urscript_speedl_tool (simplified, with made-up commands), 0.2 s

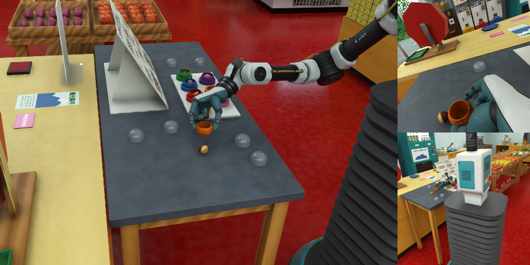R 45 595 948, -3 57 -82, -100 0 4, 28, tips 15 16 124, 15 74 125, 6 45 63, -10 43 56, -22 42 51. Base. Camera 1463, 3 55 84, 100 -5 0

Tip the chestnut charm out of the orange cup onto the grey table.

speedl(in_tool([-0.053, 0.004, 0.044, 0.00, 0.00, 0.00]), a=5)
rq_move(220)
set_thumb([0.000, 0.000, 0.000])
set_index([0.000, 0.000, 0.000])
set_middle([0.000, 0.000, 0.000])
set_ring([0.000, 0.000, 0.000])
set_little([0.000, 0.000, 0.000])
set_base([0.000, 0.000, 0.00])
